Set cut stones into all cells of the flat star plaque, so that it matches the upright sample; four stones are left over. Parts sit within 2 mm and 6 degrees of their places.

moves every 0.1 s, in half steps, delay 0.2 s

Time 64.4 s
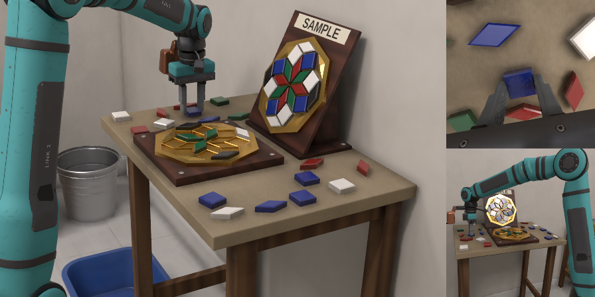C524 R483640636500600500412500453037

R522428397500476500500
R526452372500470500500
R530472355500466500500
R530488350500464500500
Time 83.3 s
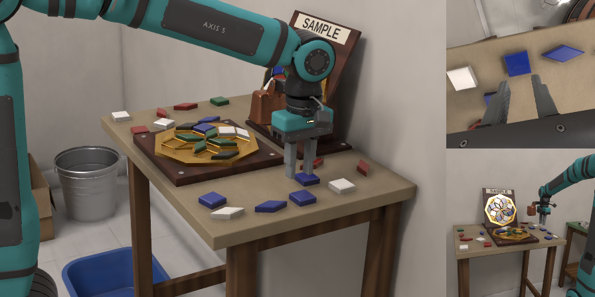C524 R540633522500600499412500452031

hold
hold
hold
hold
hold
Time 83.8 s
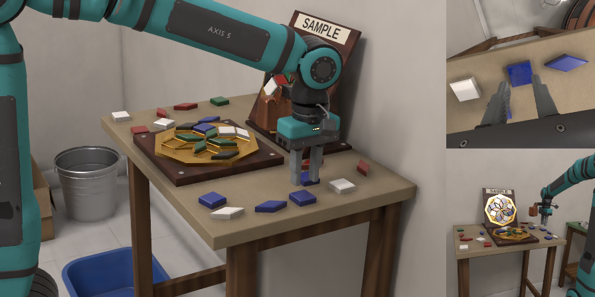C524 R542635520500600500411500454031

R498498501
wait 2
R496508502500500500513
R496518502500498500500
R496528502500496500500
R497532499
R497534499
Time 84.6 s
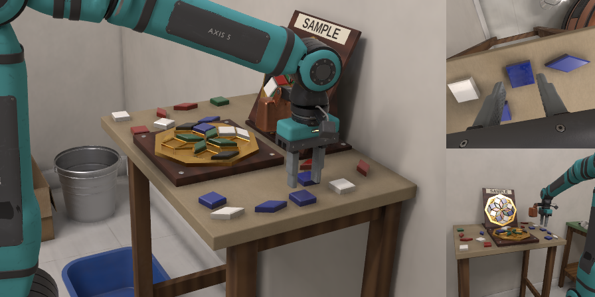C524 R542637521500600500412500453044

R497534499
R497526499
hold
hold
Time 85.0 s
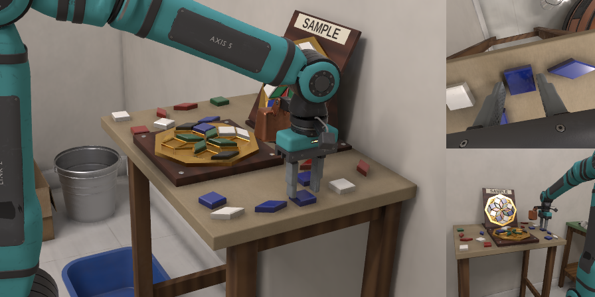C524 R542642520500600500412500452044

hold
R498498501
hold
R498498501500500500460
R498498501500500500460
R497498499500500500463
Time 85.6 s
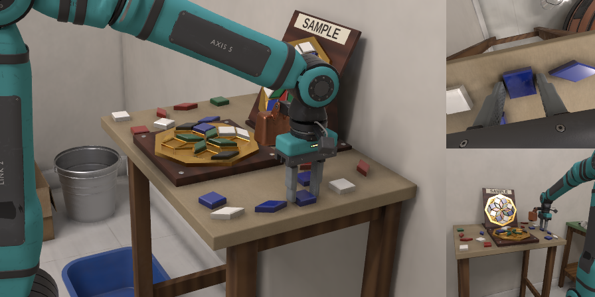C524 R542643520500600500412500452044

hold
R497494499
R498478501
R495456504500498500500
R479428518500494500500
R454412535500490500500
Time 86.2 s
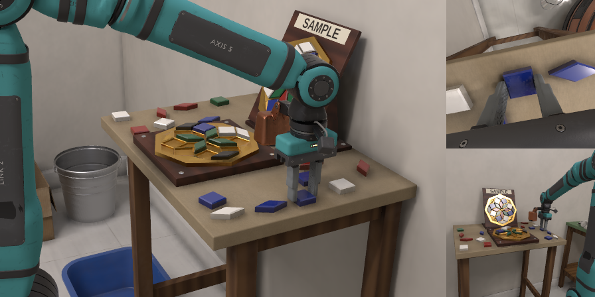C524 R541642520500600500412500452037

R423422559500484500500
R396442579500478500500
R381466594500474500500
R372484602500472500500
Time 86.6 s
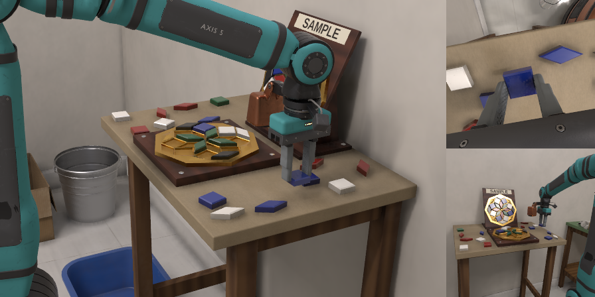C524 R535631526500600500415500448037

R368494604501472502500
R368498604501472502500
R369502601501472502500
R376506596503472501500
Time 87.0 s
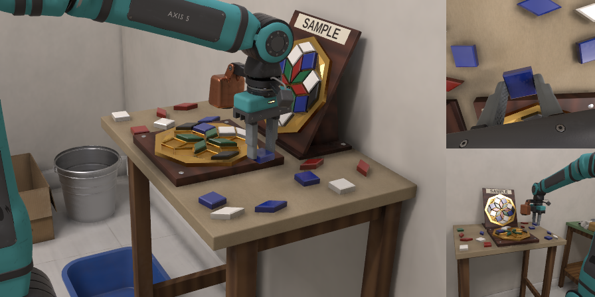C524 R517628541501600499423500436037

R393514580503476501500
R417520561503482501500
R447518538501488502500
R472514521
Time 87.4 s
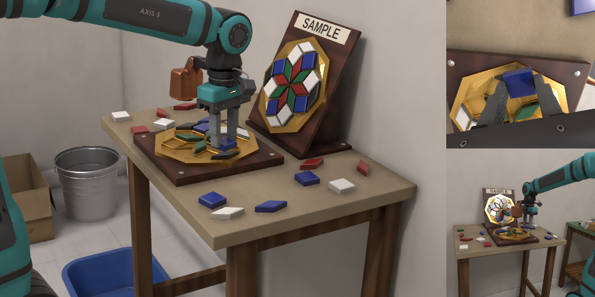C524 R501629553501600499431500427037

hold
hold
hold
hold
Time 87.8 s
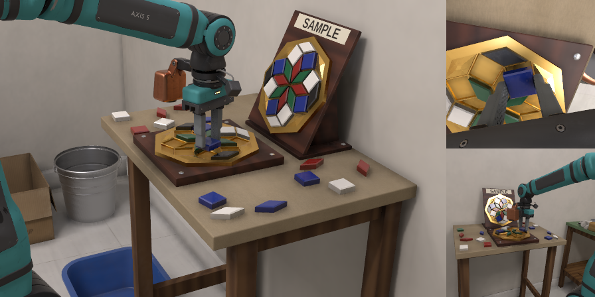C524 R495632558500600499435499424037

R497510499
R497522499
R499530498
R499530498
R498522496
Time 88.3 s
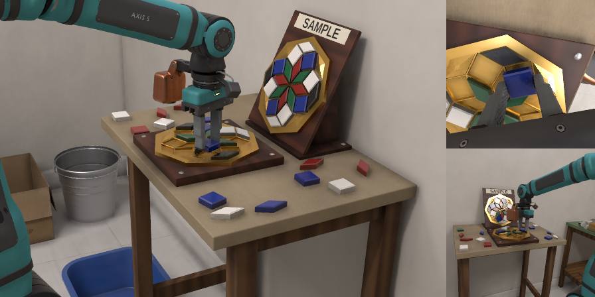C524 R495634559500600499435500424037

hold
hold
hold
hold
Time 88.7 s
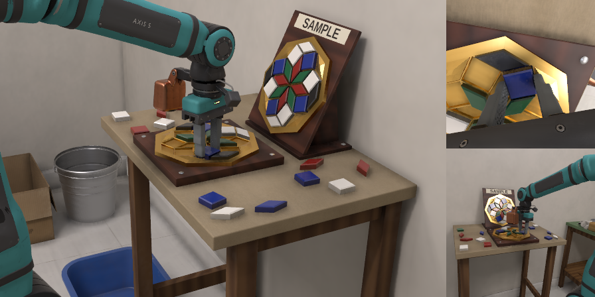C524 R495637558500600499435499424037

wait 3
R499498498
hold
hold
R499498498500500500510
R499498498500500500506
hold
hold
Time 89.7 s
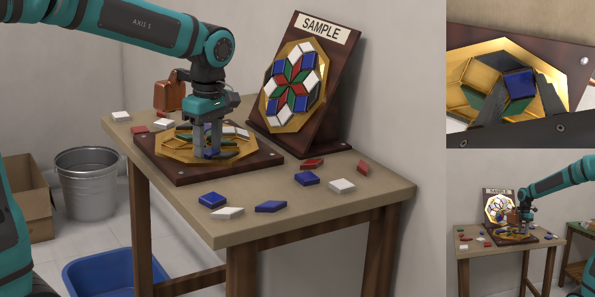C524 R495637558500600499435499424046

R499490498
R498474496
R503464477500496500500
R510460446500488500500
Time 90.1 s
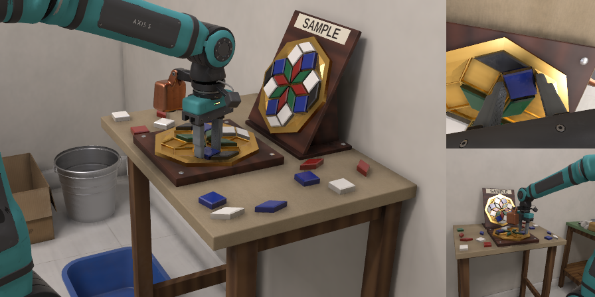C524 R495637558500600499435499424043

R516468411500476500500
R522478382500464500500
R524488366502456499500
R527494358500452500500
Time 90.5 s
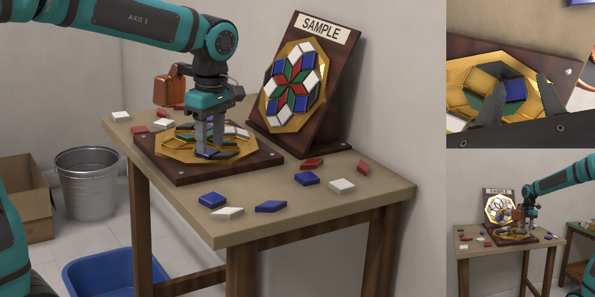C524 R497631548500600500442500418043

R527496354500452500500
R527498354499450498500
R526500356499450498500
R524506362499450498500
